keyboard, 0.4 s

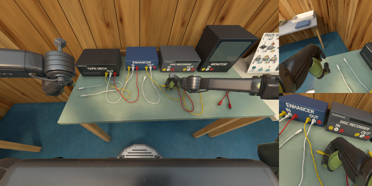R 178 511 422, -40 91 7, 16 -1 99, 0, tips 18 34 106, 19 54 108, 6 43 75, -10 40 66, -22 39 60. L -338 348 290, -7 92 39, 98 0 19, 7, tips 17 -31 106, 18 -63 108, 6 -44 74, -10 -40 66, -22 -39 60. Base. Head 0 54. Camera 1327, 0 81 59, 100 0 0

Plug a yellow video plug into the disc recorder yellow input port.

R> r4 thumb 2 6 -2 index 1 -6 -3 middle 0 0 -4 ring 0 0 -4 little 0 1 -3 L> x1
